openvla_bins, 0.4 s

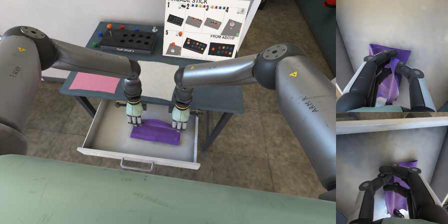R 54 77 800, -5 70 71, -14 70 -70, 0, tips 0 -7 143, 23 -14 125, 0 10 146, -23 -14 125. L -156 54 817, -4 71 71, 15 -70 70, 0, tips 0 7 144, 23 3 143, 0 -9 150, -23 4 144. Base. Head 8 60. Camera 1475, 0 -50 -87

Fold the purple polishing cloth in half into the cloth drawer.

127 134 120 128 128 128 0 128 128 128 128 128 128 128 128 128 128 128 128 127 133 120 128 128 128 0 128 128 128 128 128 128 128 128 128 128 128 128 128 128 128 128 128
